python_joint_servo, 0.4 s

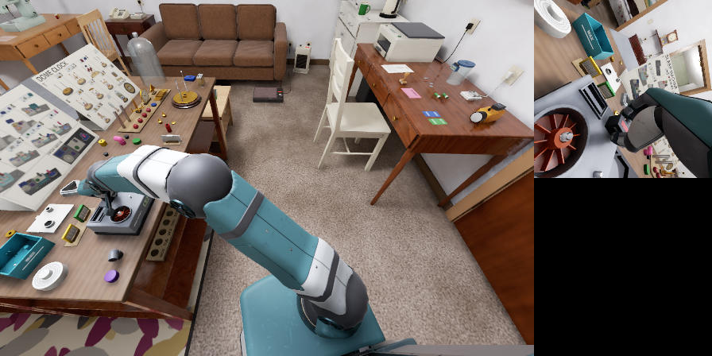R joints -52 45 74 12 -30, 519 589 85, 40 2 -92, 24 96 13, 18, tips 14 31 124, 21 64 125, 3 65 125. Torso joints 485. Base. Head -13 51. Camera 15 156 652, 62 -14 -77, -23 -97 0
arm.servo_j([-0.914, 0.778, 1.292, 0.212, -0.526])
arm.gripper.move(0.018)
arm.move_thumb(0.014, 0.031, 0.124)
arm.move_index(0.021, 0.064, 0.125)
arm.move_middle(0.003, 0.065, 0.125)
torso.move(0.485)
base.move(0.000, 0.000, 0.000)
head.move(-0.229, 0.883)

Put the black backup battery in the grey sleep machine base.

arm.servo_j([-0.915, 0.781, 1.298, 0.206, -0.524])
arm.gripper.move(0.004)
arm.move_thumb(0.015, 0.038, 0.122)
arm.move_index(0.021, 0.058, 0.124)
arm.move_middle(0.003, 0.062, 0.124)
